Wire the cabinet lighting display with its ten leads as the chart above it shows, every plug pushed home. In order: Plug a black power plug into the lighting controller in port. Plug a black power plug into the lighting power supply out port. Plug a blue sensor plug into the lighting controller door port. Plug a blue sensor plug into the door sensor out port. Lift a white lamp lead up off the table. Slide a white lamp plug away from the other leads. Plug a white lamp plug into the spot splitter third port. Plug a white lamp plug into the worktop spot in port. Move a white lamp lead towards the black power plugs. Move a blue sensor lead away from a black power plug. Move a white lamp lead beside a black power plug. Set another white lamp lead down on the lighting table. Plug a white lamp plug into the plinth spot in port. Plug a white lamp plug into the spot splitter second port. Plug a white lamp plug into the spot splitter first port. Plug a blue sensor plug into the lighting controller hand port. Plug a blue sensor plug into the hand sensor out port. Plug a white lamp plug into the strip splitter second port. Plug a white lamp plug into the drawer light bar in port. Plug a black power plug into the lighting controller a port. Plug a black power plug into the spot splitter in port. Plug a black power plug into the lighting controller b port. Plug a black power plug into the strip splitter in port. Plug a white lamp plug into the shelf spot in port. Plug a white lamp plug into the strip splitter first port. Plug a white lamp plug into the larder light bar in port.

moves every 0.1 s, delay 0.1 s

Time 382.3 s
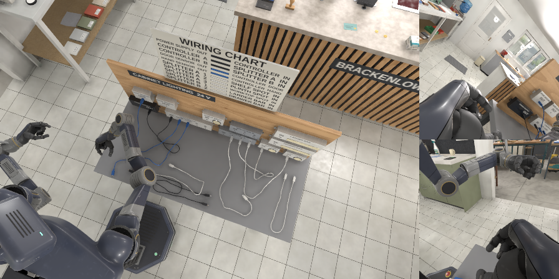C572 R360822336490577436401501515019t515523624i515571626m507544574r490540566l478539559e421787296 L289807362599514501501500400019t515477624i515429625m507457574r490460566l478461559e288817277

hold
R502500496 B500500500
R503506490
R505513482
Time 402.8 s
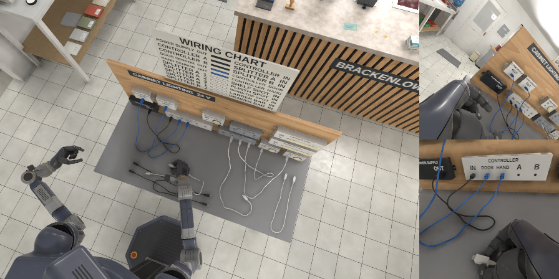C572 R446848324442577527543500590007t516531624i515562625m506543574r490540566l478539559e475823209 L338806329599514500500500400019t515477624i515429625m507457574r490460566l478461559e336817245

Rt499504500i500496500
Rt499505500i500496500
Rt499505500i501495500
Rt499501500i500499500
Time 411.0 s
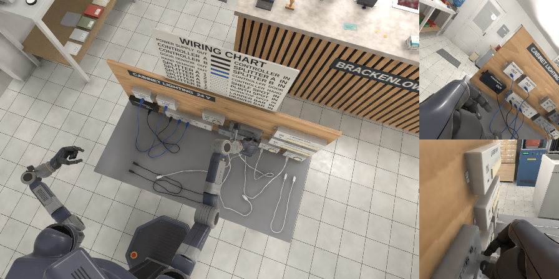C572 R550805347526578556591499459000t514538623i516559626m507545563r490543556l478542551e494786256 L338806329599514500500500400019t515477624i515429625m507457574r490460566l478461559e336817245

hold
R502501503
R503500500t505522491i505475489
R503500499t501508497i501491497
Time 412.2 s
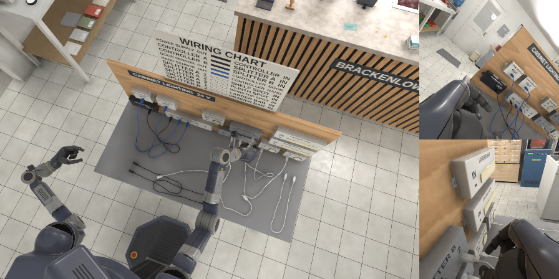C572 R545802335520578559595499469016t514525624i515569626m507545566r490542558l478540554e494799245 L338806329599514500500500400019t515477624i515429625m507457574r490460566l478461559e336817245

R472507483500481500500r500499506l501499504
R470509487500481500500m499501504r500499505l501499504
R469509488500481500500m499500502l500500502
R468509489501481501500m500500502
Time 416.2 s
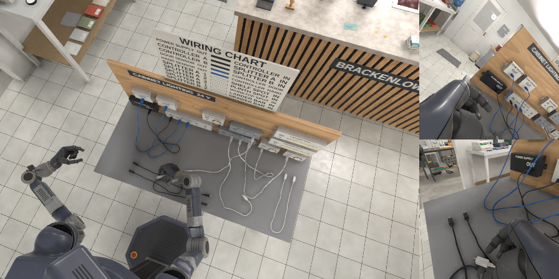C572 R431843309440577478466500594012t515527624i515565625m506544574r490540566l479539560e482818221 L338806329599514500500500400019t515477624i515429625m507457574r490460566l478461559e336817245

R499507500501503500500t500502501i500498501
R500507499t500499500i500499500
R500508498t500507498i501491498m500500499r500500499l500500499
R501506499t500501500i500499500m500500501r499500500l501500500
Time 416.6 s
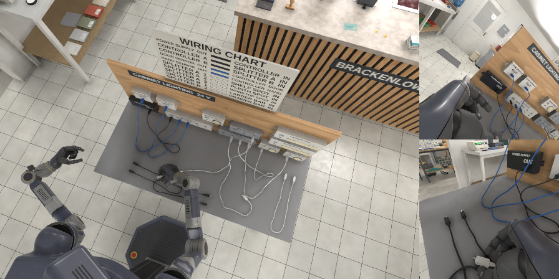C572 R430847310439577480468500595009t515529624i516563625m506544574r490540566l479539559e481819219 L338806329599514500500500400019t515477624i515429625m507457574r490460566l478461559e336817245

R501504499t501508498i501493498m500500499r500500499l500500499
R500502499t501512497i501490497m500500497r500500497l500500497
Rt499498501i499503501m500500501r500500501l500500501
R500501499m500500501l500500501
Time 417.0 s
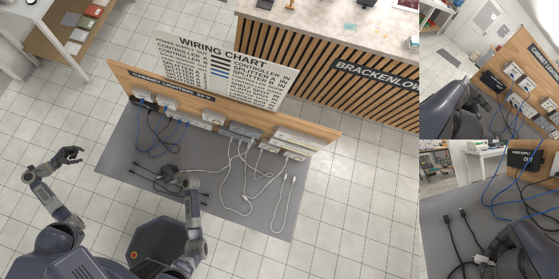C572 R430848310439577480468500595001t517534623i516558624m506544572r490540564l478539558e481819219 L338806329599514500500500400019t515477624i515429625m507457574r490460566l478461559e336817245

Rt499499501i500502501r500500502
Rt500510497i502490497m500500498r500501498l500500499
Rt501519493i503481493m500500497r500500497l501500497
Rt501522491i503479491m500500497r500500497
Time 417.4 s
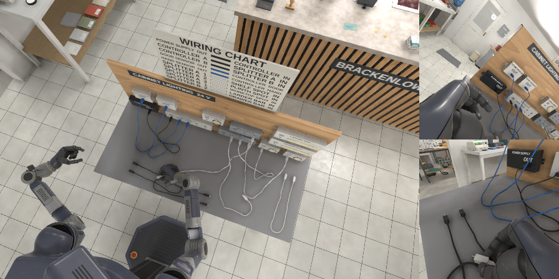C572 R430848310439577480468500595001t517535623i516557624m506544572r490540564l478539558e481819219 L338806329599514500500500400019t515477624i515429625m507457574r490460566l478461559e336817245

Rm500500497r500500497l501501497
Rt501521492m500500497r500500497
Rm500500497r500500497l501501498
Ri504481492m500500497r500500497l500500498
hold
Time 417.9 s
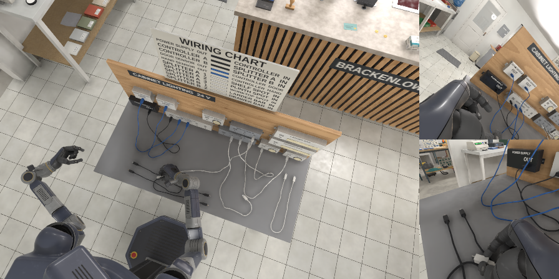C572 R430848310439577480468500595000t517536623i516557624m506544568r490540560l479540555e481819219 L338806329599514500500500400019t515477624i515429625m507457574r490460566l478461559e336817245

Rt501521492i501480491m500500497r500501497l500500498
hold
Ri493483492m500500497l500501498
hold
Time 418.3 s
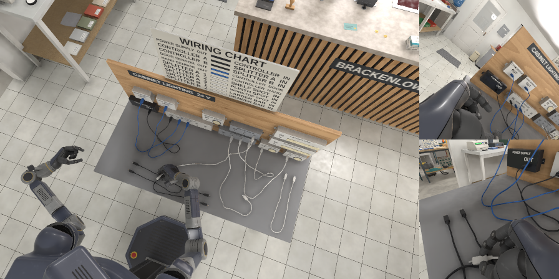C572 R430848310439577480468500595000t515536623i523556625m506544565r490541557l479540552e481819219 L338806329599514500500500400019t515477624i515429625m507457574r490460566l478461559e336817245

Rt502521492i497480491m500501498r499501499
hold
hold
Ri504478490r500502499l500501499
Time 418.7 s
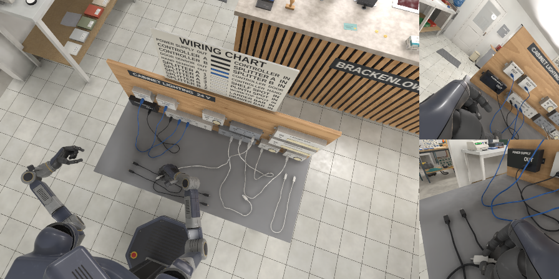C572 R430848310439577480468500595000t516536623i516557625m506545563r490542556l478541551e481819219 L338806329599514500500500400019t515477624i515429625m507457574r490460566l478461559e336817245

hold
hold
hold
hold
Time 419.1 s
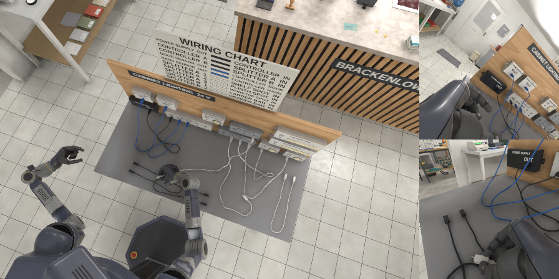C572 R430848310439577480468500595000t516536623i517557625m506545563r490543556l478542551e481819219 L338806329599514500500500400019t515477624i515429625m507457574r490460566l478461559e336817245

R501490499497503499500
R501480498495507499500t502524490i504476489
R501474499493511498500
R502474498491514498500
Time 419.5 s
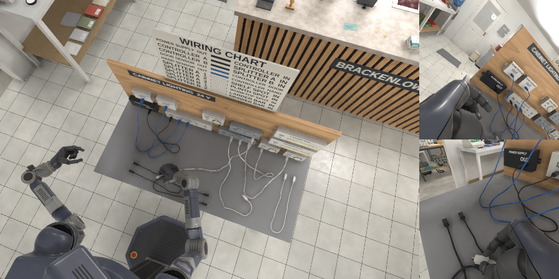C572 R430843310439576480475505597000t515536623i516557625m506545563r490543556l478542551e481819220 L338806329599514500500500400019t515477624i515429625m507457574r490460566l478461559e336817245

R507477496490515498500e504498502
R514482493489515499500e505498499
R520486492489515500500
R523489491490515500500
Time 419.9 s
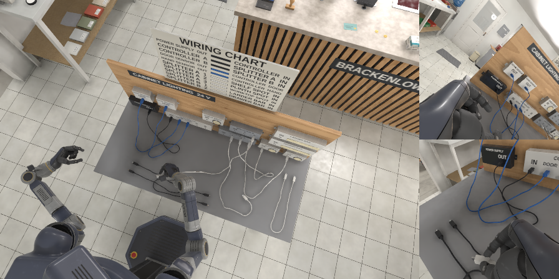C572 R434833308436575483498521598000t515536623i516557625m506545563r490543556l478542551e482819219 L338806329599514500500500400019t515477624i515429625m507457574r490460566l478461559e336817245

R523490490490514501500
R523491490489514502500
R524492490489515502500
R524492490490515502500
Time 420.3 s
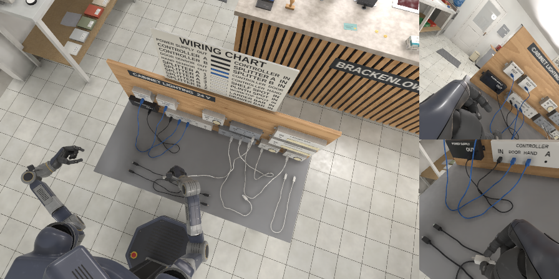C572 R444829304431571486520537591000t515536623i516557625m506545563r490543556l478542551e482819217 L338806329599514500500500400019t515477624i515429625m507457574r490460566l478461559e336817245

R524492490490514503500
R523492489490514504500
R524493489490515504500
R524494489490515505500
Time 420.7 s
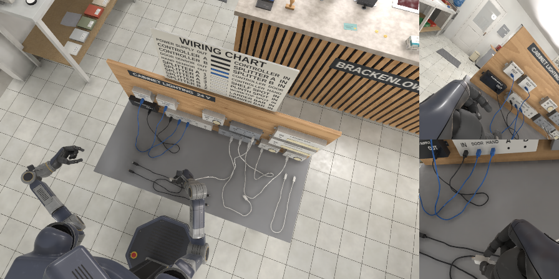C572 R455826301425566493537551578000t515536623i516557625m506545563r490543556l478542551e483819216 L338806329599514500500500400019t515477624i515429625m507457574r490460566l478461559e336817245

R524493490491514505500
R524493490491514505500
R524493489492514506500
R524494489492515507500
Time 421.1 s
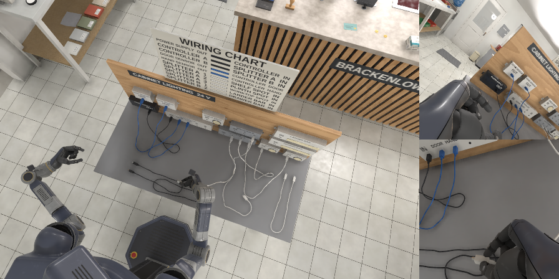C572 R465823297419559502548564560000t515536623i516557625m506545563r490543556l478542551e484819215 L338806329599514500500500400019t515477624i515429625m507457574r490460566l478461559e336817245

R524494489492515508500
R524494489493514508500
R524494489493514508500
R523494489494515508500
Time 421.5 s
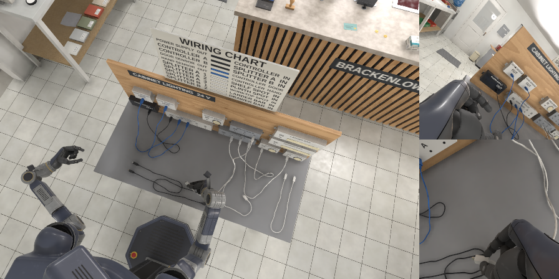C572 R475820293415550515551576541000t515536623i516557625m506545563r490543556l478542551e484819214 L338806329599514500500500400019t515477624i515429625m507457574r490460566l478461559e336817245

R524494489494515508500
R523494488495514509500
R523494489496514510500
R523494489496515510500e505500496
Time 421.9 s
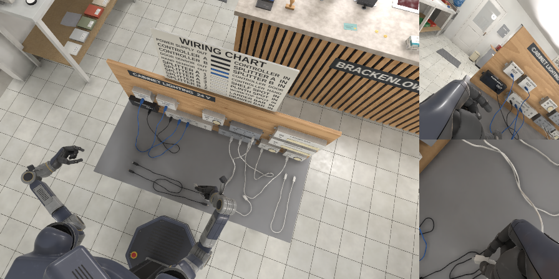C572 R485817289414540531547585523000t515536623i516557625m506545563r490543556l478542551e485820212 L338806329599514500500500400019t515477624i515429625m507457574r490460566l478461559e336817245

R523494488496515510500
R523494488497515510500
R523495489497514510500e504500494
R522495489498514510500e506500491
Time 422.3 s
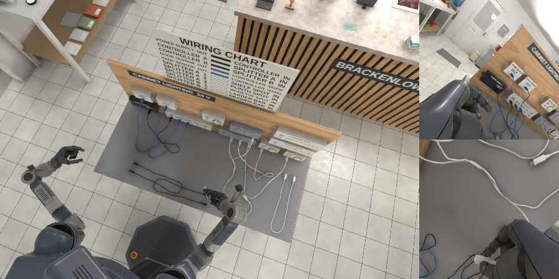C572 R495814285418529549537593508000t515536623i516557625m506545563r490543556l478542551e486820210 L338806329599514500500500400019t515477624i515429625m507457574r490460566l478461559e336817245

R522494489499515510500e504500491
R522494488500515511500e501501493
R522494488500515511500
R522494489501515510500
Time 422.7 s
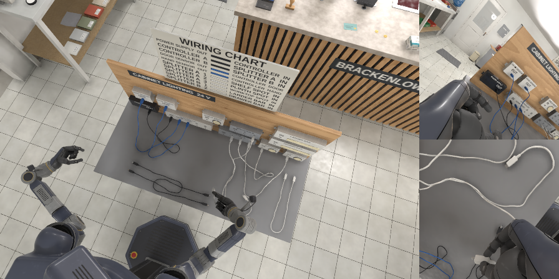C572 R506811281427517566522598500000t515536623i516557625m506545563r490543556l478542551e487820207 L338806329599514500500500400019t515477624i515429625m507457574r490460566l478461559e336817245

R522494489501515510500
R521495489502514510500
R520495489503514510500
R518495490503513509500
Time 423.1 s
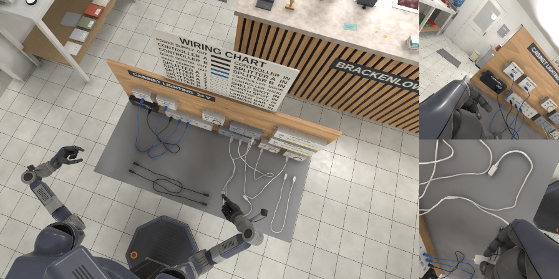C572 R516808277442505581507600499000t515536623i516557625m506545563r490543556l478542551e485821205 L338806329599514500500500400019t515477624i515429625m507457574r490460566l478461559e336817245

R511497494501507505500
hold
R500499499500501500500
hold
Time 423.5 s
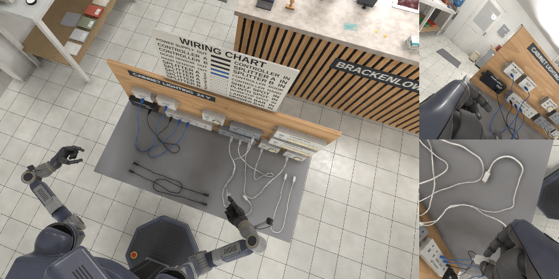C572 R520807275449500586500600500000t515536623i516557625m506545563r490543556l478542551e485821205 L338806329599514500500500400019t515477624i515429625m507457574r490460566l478461559e336817245

R500500499
B501499500
B507496500
B520490500
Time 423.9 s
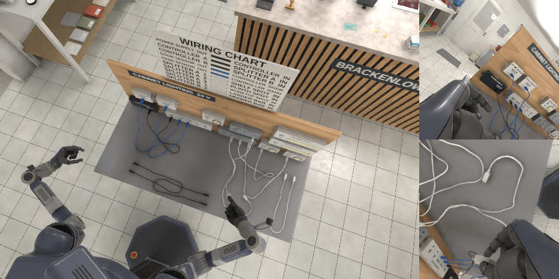C572 R520807275450500587500600500000t515536623i516557625m506545563r490543556l478542551e486821206 L338806329599514500500500400019t515477624i515429625m507457574r490460566l478461559e337817246

B533484500
B543479500
B547476501
B547476501
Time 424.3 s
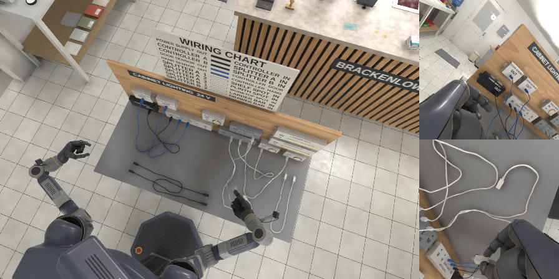C572 R532807287450500587500600500000t515536623i516557625m506545563r490543556l478542551e500821219 L351806341599514500500500400019t515477624i515429625m507457574r490460566l478461559e351817259

B542479500
B533484500
B520490500
hold
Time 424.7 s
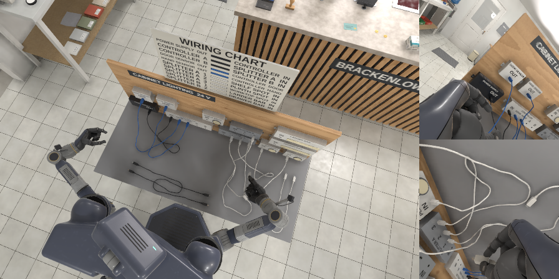C572 R547808301450500586500600500000t515536623i516557625m506545563r490543556l478542551e512821230 L366806354599514500500500400019t515477624i515429625m507457574r490460566l478461559e363817270

hold
hold
hold
hold
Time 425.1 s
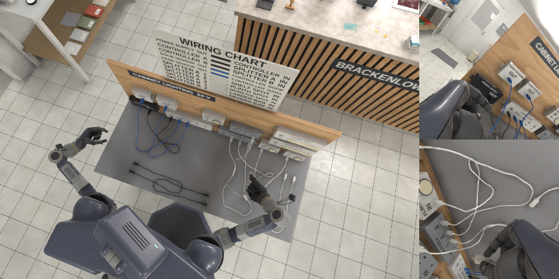C572 R546807300450500587500600500000t515536623i516557625m506545563r490543556l478542551e512821230 L364806353599513500500501400019t515477624i515429625m507457574r490460566l478461559e362817270

hold
hold
hold
hold
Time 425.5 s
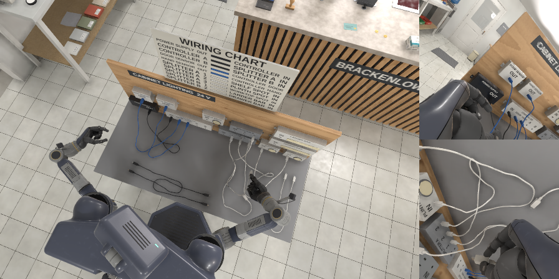C572 R547807301450500587500600500000t515536623i516557625m506545563r490543556l478542551e512821230 L365806355599514500500500400019t515477624i515429625m507457574r490460566l478461559e362817270

hold
hold
R507500505
R514499511
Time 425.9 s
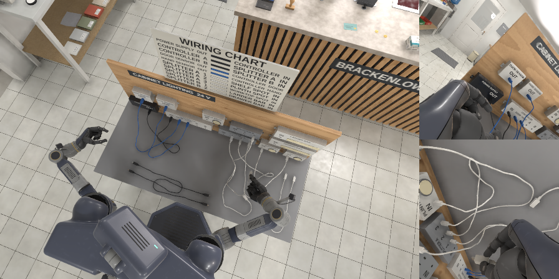C572 R547807301450500587500600500000t515536623i516557625m506545563r490543556l478542551e513821231 L365806354599514500500500400019t515477624i515429625m507457574r490460566l478461559e362817270

R522499517500500501500
R528499522499500501500
R534498527499500501500
R537498530499500502500
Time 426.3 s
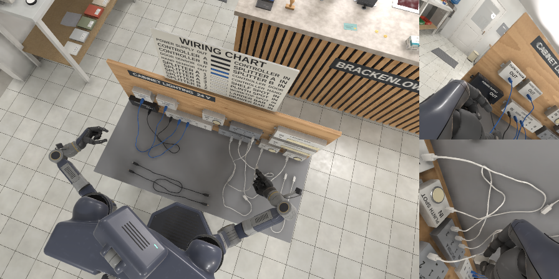C572 R558807310450500586499600499000t515536623i516557625m506545563r490543556l478542551e524815237 L365806354599514500500500400019t515477624i515429625m507457574r490460566l478461559e362817270

R536499532
R533499532
R524500529500501501500
R515501523
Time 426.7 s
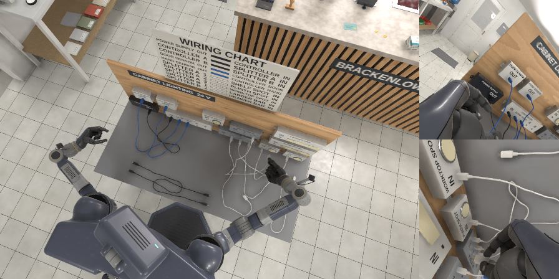C572 R573807324449500586497600498000t515536623i516557625m506545563r490543556l478542551e537805245 L365806354599514500500500400019t515477624i515429625m507457574r490460566l478461559e362817270

R509501517
R505500512
R502500506
hold
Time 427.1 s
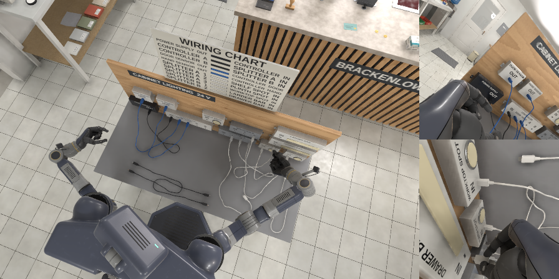C572 R577807332449499586496600498000t515537623i516557625m506545563r490543556l478542551e539801248 L365806354599514500500500400019t515477624i515429625m507457574r490460566l478461559e362817270

hold
hold
R501499503496501501500
R501498506493502502500
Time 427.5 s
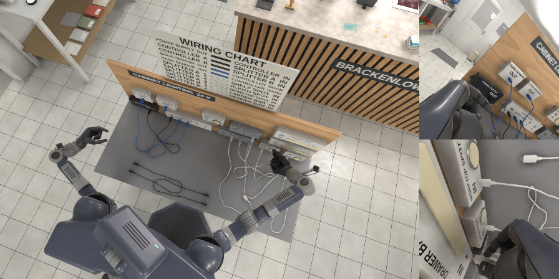C572 R577807332450501587495600496000t515537623i516557625m506545563r490543556l478542551e540801249 L365806354599514500500500400019t515477624i515429625m507457574r490460566l478461559e362817270

R501498506495501502500
R501499503
R501499501
R500499501
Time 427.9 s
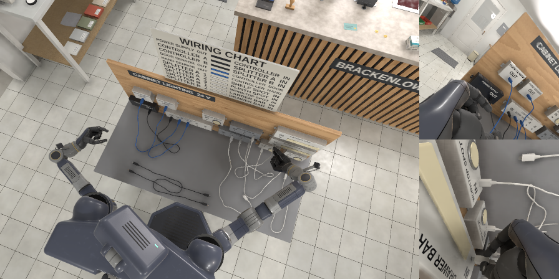C572 R578807334451504587494599491000t514537623i516557625m506545563r490543556l478542551e541798251 L365806354599514500500500400019t515477624i515429625m507457574r490460566l478461559e362817270

R500499502
R500499503499500500500
R501498503
R500498503499500501500
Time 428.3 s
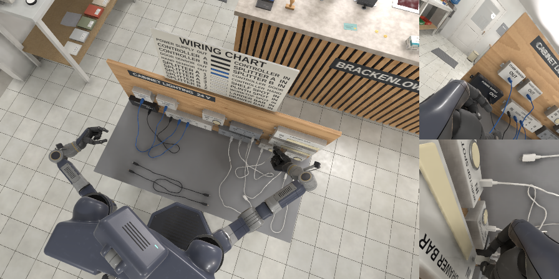C572 R578807335451505587493599490000t514537623i516557625m506545563r490543556l478542551e542797251 L365806354599514500500500400019t515477624i515429625m507457574r490460566l478461559e362817270

R500498503
hold
hold
hold
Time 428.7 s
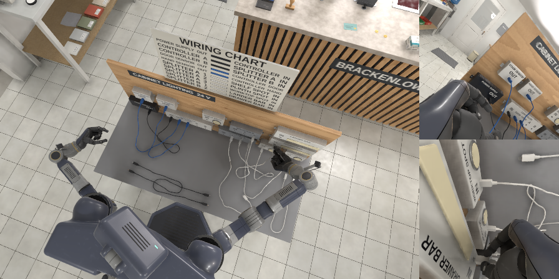C572 R578807335451505587493599489000t514537623i516558625m506545563r490543556l478542551e542797252 L365806354599514500500500400019t515477624i515429625m507457574r490460566l478461559e362817270

R499498504500501500500
R499497506
R499496507499501500500
R500496507499501500500
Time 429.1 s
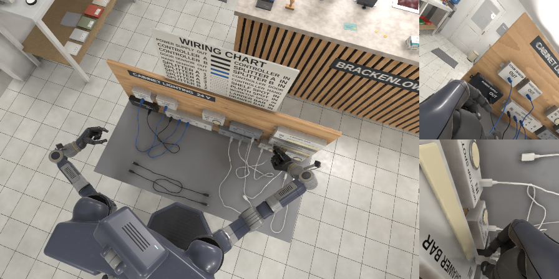C572 R578807336451507587492599488000t513537623i516558625m506545563r490543556l478542551e542796252 L365806354599514500500500400019t515477624i515429625m507457574r490460566l478461559e362817270

hold
hold
Rt507523490
hold
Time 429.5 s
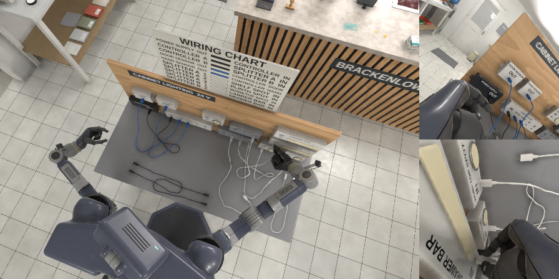C572 R579807336452507587492599487000t513538623i516558625m506545563r490543556l478542551e542796253 L365806354599514500500500400019t515477624i515429625m507457574r490460566l478461559e362817270

Rt508525489i506472486
R500497506t507527488i506470485
R500497507502501499500
R498497508t507527487i506470484
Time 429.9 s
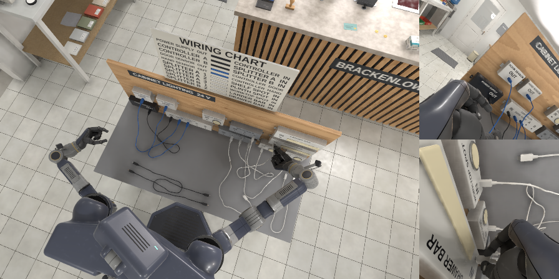C572 R579806336452507587492599488000t513538623i516558625m506545563r490543556l478542551e542796253 L365806354599514500500500400019t515477624i515429625m507457574r490460566l478461559e362817270

R496497508501501500500
R498497508
R501497506
R500496506
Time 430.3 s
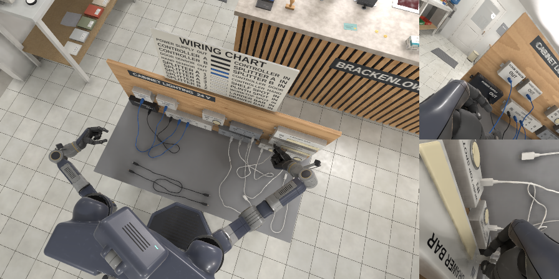C572 R578807337452507588492599487000t513539623i516559625m506545563r490543556l478542551e542796253 L365806354599514500500500400019t515477624i515429625m507457574r490460566l478461559e362817270

R498496507
hold
R500497507
hold
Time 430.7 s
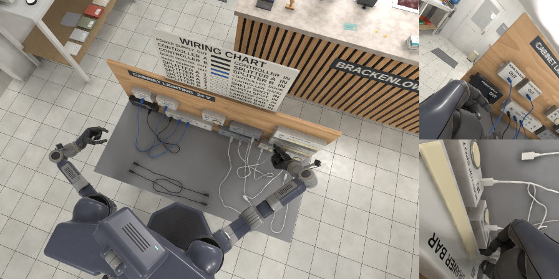C572 R578806337452507588492599487000t513539623i516559625m506545563r490543556l478542551e542795253 L365806354599514500500500400019t515477624i515429625m507457574r490460566l478461559e362817270

Rt508525488
hold
hold
R500499505
R500501502t507519492i505476489
